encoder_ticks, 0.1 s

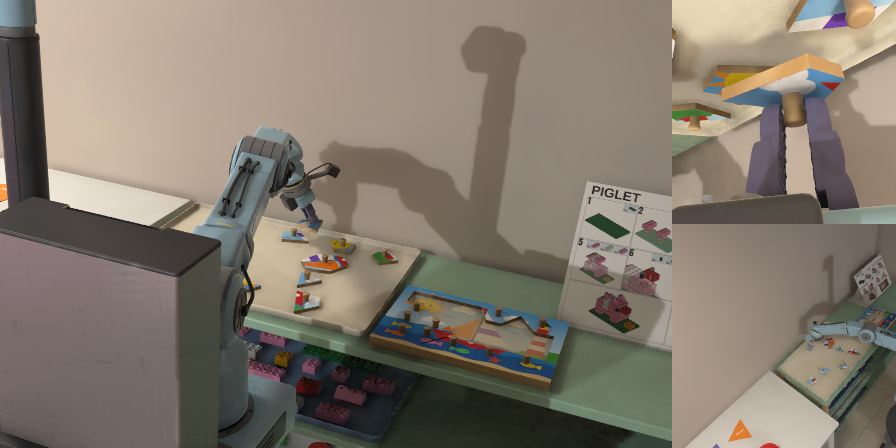R joints -13 74 9 37 -56 64 -129, 828 141 76, 40 -28 -87, 58 82 0, 13. Torso joints 499. Base. Camera -910 -550 859, 86 31 -39, 37 -93 7
1898,2896,2154,2466,1407,2777,582,13,499,0,0,2048

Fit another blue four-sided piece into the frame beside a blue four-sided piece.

1911,2873,2139,2509,1409,2773,631,9,499,0,0,2048
